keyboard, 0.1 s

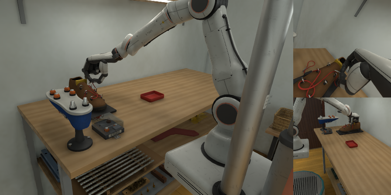R -273 329 1001, -31 95 2, -91 -30 30, 0, tips 24 56 154, 27 75 157, 10 63 91, -14 59 82, -31 58 74. Base. Camera 445, 2 37 93, 100 -4 0

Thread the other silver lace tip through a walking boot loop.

> a6 r2 s5 i1 q2 l1
